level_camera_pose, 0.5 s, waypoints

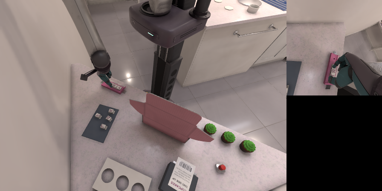R -197 609 497, 30 95 -10, -63 28 73, 16, tips 15 25 124, 15 69 126, 6 44 74, -10 40 65, -21 39 59. Base. Camera 693, 1 82 57, 100 -1 0
R451652374530595490437528573016t500500500i500500500m500500500r500500500l500500500 B500500500

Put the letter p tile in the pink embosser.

R454649349514598489489512599016t501500500l500500499
